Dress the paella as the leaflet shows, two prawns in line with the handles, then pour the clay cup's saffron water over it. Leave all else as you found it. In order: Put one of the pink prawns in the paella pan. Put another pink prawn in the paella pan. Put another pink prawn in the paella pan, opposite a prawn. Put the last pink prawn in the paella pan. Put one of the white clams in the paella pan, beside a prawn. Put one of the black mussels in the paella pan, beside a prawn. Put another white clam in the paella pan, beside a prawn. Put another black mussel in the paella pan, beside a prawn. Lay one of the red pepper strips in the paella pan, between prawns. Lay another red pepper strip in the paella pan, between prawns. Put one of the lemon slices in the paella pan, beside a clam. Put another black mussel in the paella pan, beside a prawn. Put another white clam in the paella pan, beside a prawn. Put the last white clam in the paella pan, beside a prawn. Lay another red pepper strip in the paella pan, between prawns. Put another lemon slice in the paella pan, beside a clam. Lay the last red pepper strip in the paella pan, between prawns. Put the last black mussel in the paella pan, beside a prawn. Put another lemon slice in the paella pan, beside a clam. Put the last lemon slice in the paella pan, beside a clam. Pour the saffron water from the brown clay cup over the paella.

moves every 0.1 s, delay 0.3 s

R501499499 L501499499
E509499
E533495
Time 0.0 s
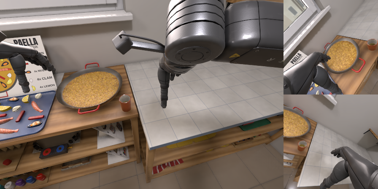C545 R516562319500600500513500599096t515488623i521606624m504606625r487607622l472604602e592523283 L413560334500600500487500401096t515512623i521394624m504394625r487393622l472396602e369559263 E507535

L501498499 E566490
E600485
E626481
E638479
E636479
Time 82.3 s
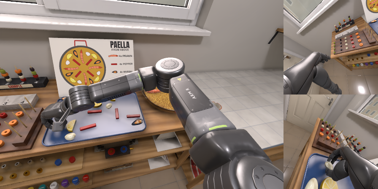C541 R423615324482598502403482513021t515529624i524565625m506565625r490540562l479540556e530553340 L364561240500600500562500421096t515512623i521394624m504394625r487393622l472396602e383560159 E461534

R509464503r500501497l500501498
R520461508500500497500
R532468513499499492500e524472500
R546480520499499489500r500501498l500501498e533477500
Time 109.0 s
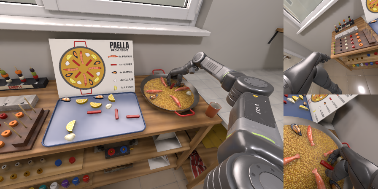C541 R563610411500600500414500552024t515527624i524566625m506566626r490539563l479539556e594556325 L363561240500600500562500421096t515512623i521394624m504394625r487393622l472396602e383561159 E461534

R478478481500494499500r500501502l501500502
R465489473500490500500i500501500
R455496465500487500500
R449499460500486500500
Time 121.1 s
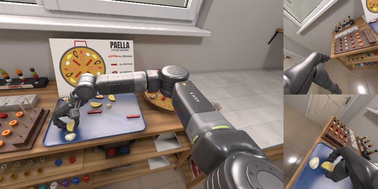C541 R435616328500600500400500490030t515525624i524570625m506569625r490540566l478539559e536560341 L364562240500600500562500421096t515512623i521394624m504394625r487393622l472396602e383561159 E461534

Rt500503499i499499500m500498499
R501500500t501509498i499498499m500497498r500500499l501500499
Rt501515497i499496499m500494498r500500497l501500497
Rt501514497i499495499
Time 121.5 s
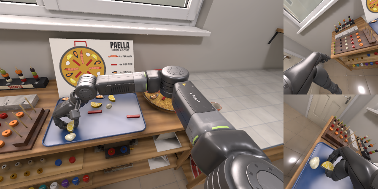C541 R435616328500600500400500490026t515525625i524565626m506566626r490540566l478539559e536560341 L364562240500600500562500421096t515512623i521394624m504394625r487393622l472396602e383560159 E461534

Ri499494498m499493498r500500497l501500497
R501495500i499493498r500500497e500494501
R501487500l501501498
R504474501501501500500r500500497l500500498
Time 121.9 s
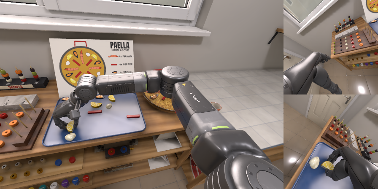C541 R435616328500600500400500490023t515528624i524565626m507566625r490540563l479539557e536560341 L364562240500600500562500421096t515512623i521394624m504394625r487393622l472396602e383561159 E461534

R508462504501503501500
R517460511500507501500r500501497l500500498
R529466519500513500500
R541477528500518500500e541486500
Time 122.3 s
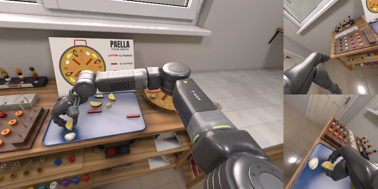C541 R436610328500600501400500491022t515528624i523565625m506565625r490540560l479540554e538555341 L364561239500600500562500421096t515512623i521394624m504394625r487393622l472396602e384560159 E461534

R552488537500524500500t500513497r500501498l500501499e551490498
R559497542499526500500e556497495
R561500543499528500500e554502492
R561498544500528500500r499502499l500501499e554501488
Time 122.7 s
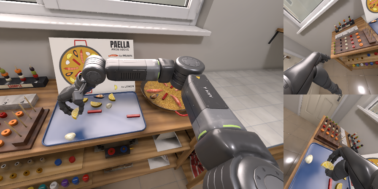C541 R447599336499600501400499510022t515528624i523565625m506565625r490541557l479540552e553550341 L364561240500600500562500421096t515512623i521394624m504394625r487393622l472396602e383560159 E461534

R562498544500528499500e551500485
R562499543500528499500
R562500543500528499500
R561500543500528500500
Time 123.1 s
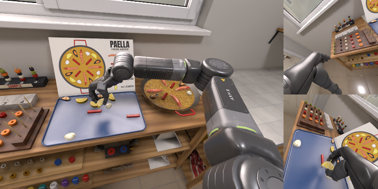C541 R470598353499600500411499545022t515528625i523565625m506565625r490543556l478541551e574550336 L364561239500600500562500421096t515512623i521394624m504394625r487393622l472396602e383560158 E461534

R561499544500528500500
R561499543500528500500
R562499544501529499500
R561499543501528499500
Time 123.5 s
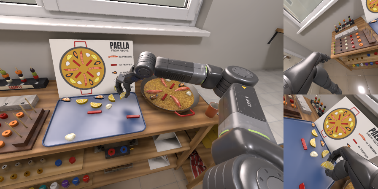C541 R493599370499600500434500575022t515528625i523565625m506565625r489543556l478542551e588553330 L363562240500600500562500421096t515512623i521394624m504394625r487393622l472396602e383561159 E461534

R561499543500528499500
R562499544500528500500
R562499544500529500500
R562498544501529500500e503498499
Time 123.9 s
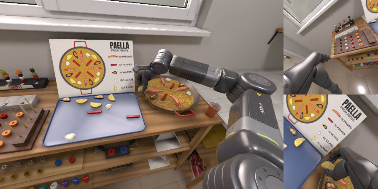C541 R517599386499600500466499594022t515528625i523565625m506565625r489543556l478542551e596554325 L363562240500600500562500421096t515512623i521394624m504394625r487393622l472396602e383561159 E461534

R560499543501528499500e498496502
R561498544501528499500
R560499543500528500500
R556502540500526500500
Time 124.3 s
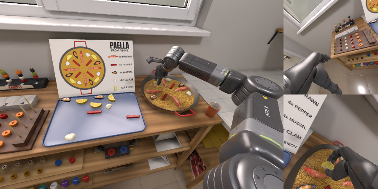C541 R541599403499600500504500600022t515528625i523565625m506565625r489543556l478542551e597554323 L364561240500600500562500421096t515512623i521394624m504394625r487393622l472396602e383561159 E461534

R549507534500523499500
R537509526501518499500
R524506518501512499500
R513502510501506500500
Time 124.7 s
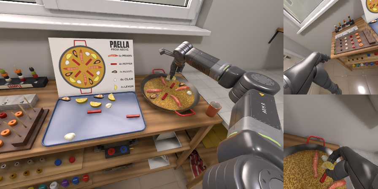C541 R564599419499600500539501592022t515528625i523565625m506565625r489543556l478542551e592553327 L364561239500600500562500421096t515512623i521394624m504394625r487393622l472396602e383560159 E461534

Rt499513496
hold
R500498499501500499500
R500499499
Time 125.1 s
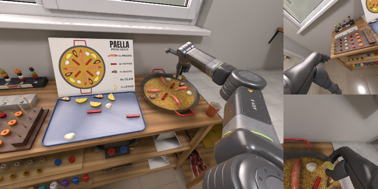C541 R573602425499600500552500585022t515528625i523565625m506565625r489543556l478542551e588553329 L364561239500600500562500421096t515512623i521394624m504394625r487393622l472396602e383560159 E461534

hold
R499500499
R498505499504500497500
R497512498508500495500
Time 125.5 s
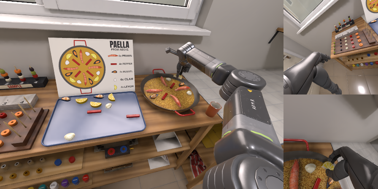C541 R573602426500600501552499585022t514528624i523565625m506565626r489543556l478542551e588553329 L364561239500600500562500421096t515512623i521394624m504394625r487393622l472396602e383560159 E461534

R497517497510500494500t502513497
R498516497509500495500
R498512498
R500507499t501510498i500496499m500495499
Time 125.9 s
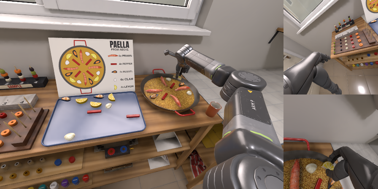C541 R572605426504600507552492585022t514528624i523564625m506565626r489543556l478542551e591555328 L364561239500600500562500421096t515512623i521394624m504394625r487393622l472396602e383560159 E461534

R500503499t500503499i500499499m500498499
Rt500499500i500501500m500501500
Rt500499500i500501500m500501500
R500499499t500499500i500502500m500502500
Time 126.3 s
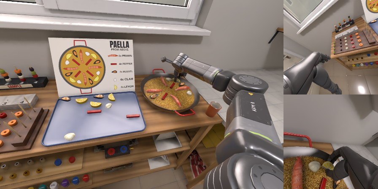C541 R572610426508599513551485584023t514528624i524565625m506565626r489543556l478542551e591556327 L364561239500600500562500421096t515512623i521394624m504394625r487393622l472396602e383560159 E461534

Rt500498500i500502500m500503500
Rt500496500i500504500m500505500
Rm500505500
Rm500505500
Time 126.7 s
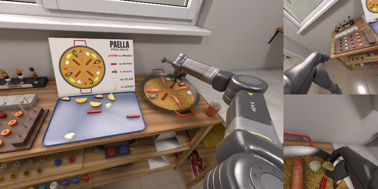C541 R572610425508599513551485584026t514526625i524567625m506567626r489543556l478542551e591556328 L364561240500600500562500421096t515512623i521394624m504394625r487393622l472396602e383560159 E461534

Rt500498499m500505500
R501495500t500499500m500505501
R501488500t500501500e500493500
R499479499t500501500
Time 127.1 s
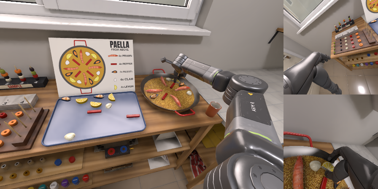C541 R572610425508599513551485584033t514522624i524570625m506569625r489543556l478542551e591556328 L364561240500600500562500421096t515512623i521394624m504394625r487393622l472396602e383561159 E461534

R494470496m500499500r500499502l500499501
R485472491498499501500t501498500i500502500m500500499r500498506l501498506
R473479486495497503500r500498504l501499504
R459490480492496504500i500502500r500498506l501498504
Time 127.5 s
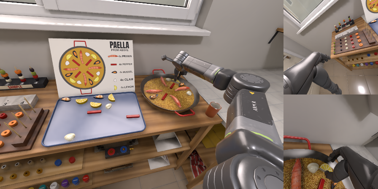C541 R571604425508599513551485584035t514523624i524570625m506573626r490543556l478541551e591554327 L364561240500600500562500421096t515512623i521394624m504394625r487393622l472396602e383561159 E461534

R446496474491495504500r500499505l501499503
R438499470493494504500
R433500469495493502500l500500502e484496509
R432500468497493501500r500500501e478494512
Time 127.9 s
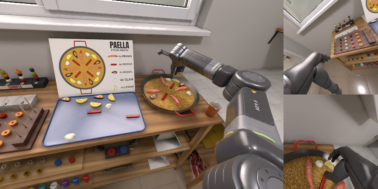C541 R557599418503600505548494587038t515521624i524573625m506573625r490540564l479539557e589553329 L364561240500600500562500421096t515512623i521394624m504394625r487393622l472396602e383561159 E461534

R431499469499494500500l500500501e474494513
R430499469499494501500e471496513
R430500470500493500500e466498514
R430499471499493500500e460496514
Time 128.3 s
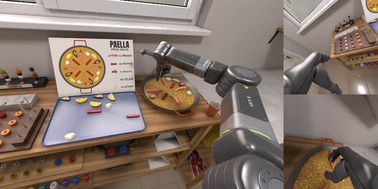C541 R531599407501600501540499591038t515521624i524573625m506573625r490540566l478539559e582551333 L364561240500600500562500421096t515512623i521394624m504394625r487393622l472396602e383560159 E461534

R431499472500493500500e456495513
R430499472500494501500
R430500472500493500500
R429499473499493500500
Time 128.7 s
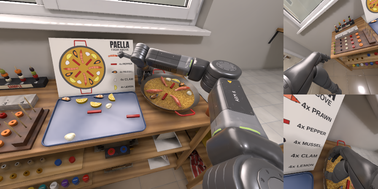C541 R504599396501600501532499595038t515521624i524573625m506573625r490540566l478539559e568550338 L364561240500600500562500421096t515512623i521394624m504394625r487393622l472396602e383561159 E461534

R430500475499493500500e441498503
R429499476500494501500e439498499
R430499476501494501500e439497494
R430500477500493501500e437501490
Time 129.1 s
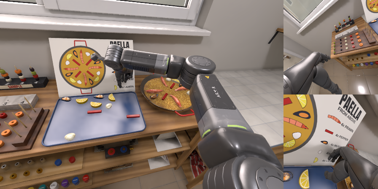C541 R476599386501600500523500597038t515521624i524573625m506573625r490540566l478539559e547549341 L364561239500600500562500421096t515512623i521394624m504394625r487393622l472396602e383560159 E461534

R430501478500493500500e435502484
R429508479500493500500e433507478
R428516479501494501500e431512471
R435521481500494501500e436516466
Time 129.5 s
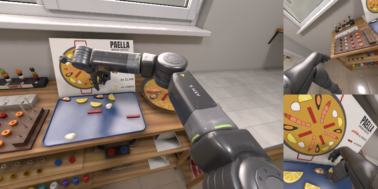C541 R449600377501600500515500599038t515521624i524573625m506573625r490540566l478539559e523549338 L364561239500600500562500421096t515512623i521394624m504394625r487393622l472396602e383560159 E461534

R443520484500495501500e441517462
R457513489501496501500e452513464
R471508493501497501500e465509471
R485501497
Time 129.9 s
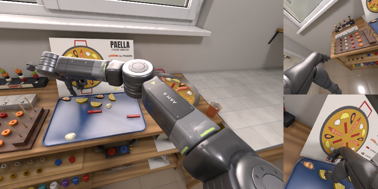C541 R423607370501600499507501600038t515521624i524573625m506573625r490540566l478539559e498554325 L364561240500600500562500421096t515512623i521394624m504394625r487393622l472396602e384560159 E461534

R495500499
hold
hold
hold
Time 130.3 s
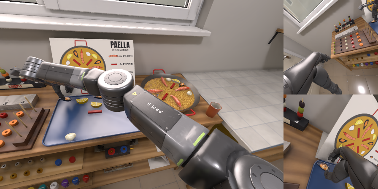C541 R415609368501600500505500600038t515521624i524573625m506573625r490540566l478539559e490556318 L364561240500600500562500421096t515512623i521394624m504394625r487393622l472396602e384560159 E461534

R502502498500498500500t500502500i500498500m501498500
R503507497500497500500t500503500i500499500m500499500
R503510498t501508499i499497500m500497500r500500498l501501499
R502511499t500501500i500499500m500500501r500500501l500500501
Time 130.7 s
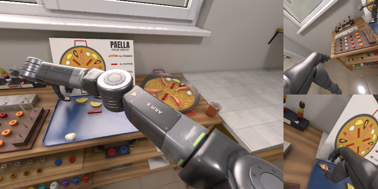C541 R414609368500600500504500600037t515521624i524572625m506573625r490540566l478539559e489556318 L364561240500600500562500421096t515512623i521394624m504394625r487393622l472396602e384560159 E461534

R501507499t500504500i500497500m500498500r501500500l500501500
R501505498t499497500i500501500m500499500r500500501l500500501
R502501497i500501500
R503500494t500497500
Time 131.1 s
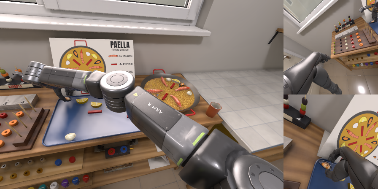C541 R415614367501600500502500600031t515525624i524570625m506571625r490540566l478539559e490558319 L364561240500600500562500421096t515512623i521394624m504394625r487393622l472396602e384560159 E461534

R504499492m500501500
R504499491
hold
hold
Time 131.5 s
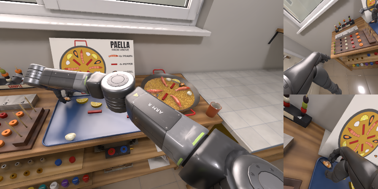C541 R415614366500600500502500600033t515523624i524571625m506570625r490540566l479539560e492558320 L364561240500600500562500421096t515512623i521394624m504394625r487393622l472396602e384560159 E461534

R501499501
R501500503
R501502502
R501504501
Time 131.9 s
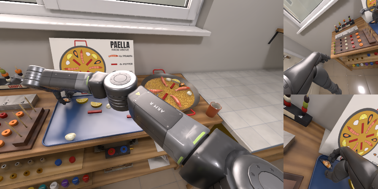C541 R415614364500600500502500600033t515523624i524571625m506571625r490540566l479539560e492558321 L364561240500600500562500421096t515512623i521394624m504394625r487393622l472396602e384560159 E461534

hold
R502501500
hold
Rt500504500i500495500m500496500
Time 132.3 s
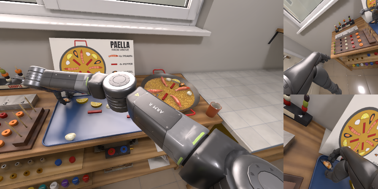C541 R415616365501600500502500600033t515523624i524571625m506571625r490540566l479539560e492559320 L364561240500600500562500421096t515512623i521394624m504394625r487393622l472396602e384560159 E461534

hold
Rt500504500i500495500m500495500
Rt500503500i500495500m500495500
Rt500503500i500497500
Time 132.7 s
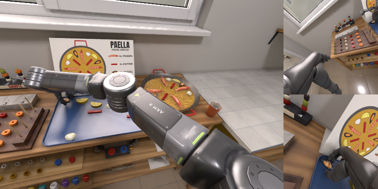C541 R415616365501600500502500600027t515526624i524567625m506568625r490540566l479539560e492559320 L364561240500600500562500421096t515512623i521394624m504394625r487393622l472396602e384560159 E461534

Rt500498500i500501500m500495500
Ri500501500m500495500
Rt500503499i500497499m500500499
Rt501511498i499494499m500500499r500500498l500500498
